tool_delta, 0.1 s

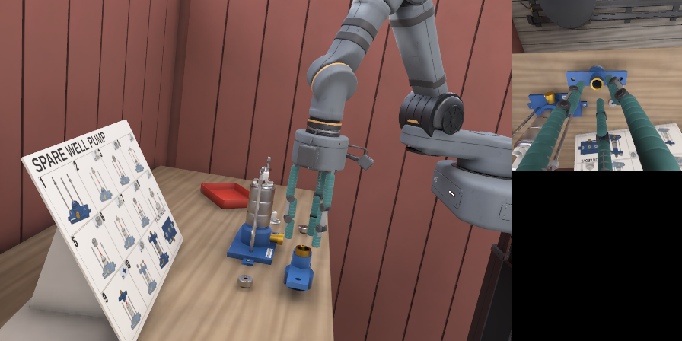R 139 301 806, 0 100 0, 53 0 -85, 50. Base. Camera 410, 3 23 97, 99 -13 0

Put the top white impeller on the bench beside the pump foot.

R500492450500500504500
